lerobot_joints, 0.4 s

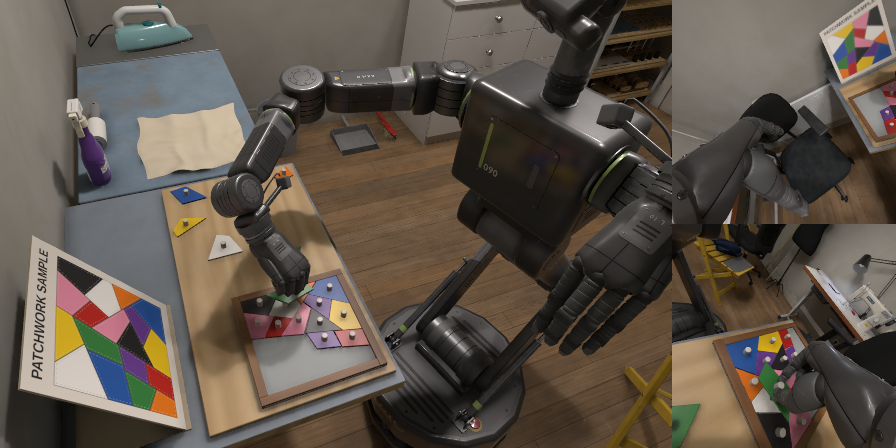R joints 91 34 -97 72 128 -72 -77, 512 -131 74, -1 -1 -100, -28 96 0, 1, tips 15 35 125, 16 58 126, 6 44 66, -10 42 59, -22 41 53. L joints 121 62 -67 113 92 -105 50, 390 281 396, 0 0 -100, -100 0 0, 96, tips 15 12 123, 21 -106 124, 4 -106 125, -13 -107 122, -28 -104 102. Torso joints 282. Camera 810 354 819, -45 -55 -71, -80 60 5
{"right_j1.pos": 91.2, "right_j2.pos": 34.4, "right_j3.pos": -96.9, "right_j4.pos": 71.6, "right_j5.pos": 127.6, "right_j6.pos": -71.8, "right_j7.pos": -77.4, "right_grip.pos": 1, "right_thumb_x.pos": 14.5, "right_thumb_y.pos": 35.2, "right_thumb_z.pos": 124.6, "right_index_x.pos": 15.8, "right_index_y.pos": 57.6, "right_index_z.pos": 126.0, "right_middle_x.pos": 6.4, "right_middle_y.pos": 44.2, "right_middle_z.pos": 66.0, "right_ring_x.pos": -10.5, "right_ring_y.pos": 41.5, "right_ring_z.pos": 59.1, "right_little_x.pos": -21.8, "right_little_y.pos": 40.9, "right_little_z.pos": 53.3, "left_j1.pos": 120.8, "left_j2.pos": 62.5, "left_j3.pos": -67.4, "left_j4.pos": 113.0, "left_j5.pos": 91.7, "left_j6.pos": -105.1, "left_j7.pos": 49.8, "left_grip.pos": 100, "left_thumb_x.pos": 15.1, "left_thumb_y.pos": 12.0, "left_thumb_z.pos": 123.1, "left_index_x.pos": 21.1, "left_index_y.pos": -105.7, "left_index_z.pos": 124.2, "left_middle_x.pos": 4.0, "left_middle_y.pos": -106.2, "left_middle_z.pos": 125.3, "left_ring_x.pos": -12.5, "left_ring_y.pos": -106.9, "left_ring_z.pos": 121.5, "left_little_x.pos": -28.1, "left_little_y.pos": -104.4, "left_little_z.pos": 102.2, "t1.pos": 282.0}

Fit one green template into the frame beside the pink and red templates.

{"right_j1.pos": 90.9, "right_j2.pos": 23.0, "right_j3.pos": -98.6, "right_j4.pos": 62.3, "right_j5.pos": 125.5, "right_j6.pos": -59.6, "right_j7.pos": -62.3, "right_grip.pos": 0, "right_thumb_x.pos": 16.0, "right_thumb_y.pos": 42.5, "right_thumb_z.pos": 122.1, "right_index_x.pos": 16.8, "right_index_y.pos": 49.9, "right_index_z.pos": 123.7, "right_middle_x.pos": 6.3, "right_middle_y.pos": 44.0, "right_middle_z.pos": 66.4, "right_ring_x.pos": -10.6, "right_ring_y.pos": 41.7, "right_ring_z.pos": 59.1, "right_little_x.pos": -21.4, "right_little_y.pos": 40.5, "right_little_z.pos": 53.4, "left_j1.pos": 120.8, "left_j2.pos": 62.5, "left_j3.pos": -67.4, "left_j4.pos": 113.1, "left_j5.pos": 91.7, "left_j6.pos": -105.1, "left_j7.pos": 49.9, "left_grip.pos": 100, "left_thumb_x.pos": 15.1, "left_thumb_y.pos": 12.0, "left_thumb_z.pos": 123.1, "left_index_x.pos": 21.1, "left_index_y.pos": -105.7, "left_index_z.pos": 124.2, "left_middle_x.pos": 4.0, "left_middle_y.pos": -106.2, "left_middle_z.pos": 125.3, "left_ring_x.pos": -12.5, "left_ring_y.pos": -106.9, "left_ring_z.pos": 121.5, "left_little_x.pos": -28.1, "left_little_y.pos": -104.4, "left_little_z.pos": 102.2, "t1.pos": 282.4}
